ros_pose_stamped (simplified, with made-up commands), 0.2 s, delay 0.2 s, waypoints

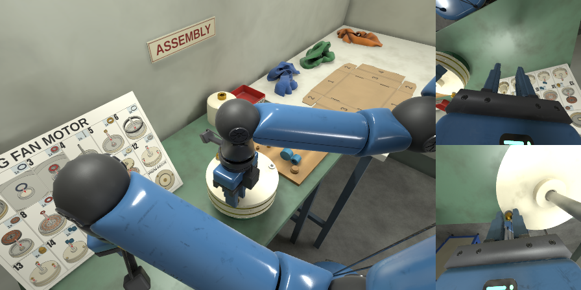R 410 121 123, 0 0 -100, 13 -99 0, 21. L 440 340 176, 13 -7 -99, 50 87 0, 34. Base. Camera 198 372 618, 51 -49 -71, -72 -70 -3
right_pose: {position: {x: 0.4104, y: 0.1212, z: 0.1226}, orientation: {x: -0.998, y: -0.065, z: 0.001, w: 0.001}}
right_gripper: {position: 0.0211}
left_pose: {position: {x: 0.4402, y: 0.3398, z: 0.1763}, orientation: {x: 0.258, y: 0.963, z: -0.019, w: 0.071}}
left_gripper: {position: 0.0338}
base: {forward: 0.0000, left: 0.0000, turn_left: 0.000}

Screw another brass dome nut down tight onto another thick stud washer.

right_pose: {position: {x: 0.4106, y: 0.1212, z: 0.1230}, orientation: {x: -0.998, y: -0.059, z: 0.001, w: 0.001}}
right_gripper: {position: 0.0001}
left_pose: {position: {x: 0.4395, y: 0.3395, z: 0.1764}, orientation: {x: 0.257, y: 0.963, z: -0.020, w: 0.073}}
base: {forward: -0.0003, left: -0.0004, turn_left: 0.000}
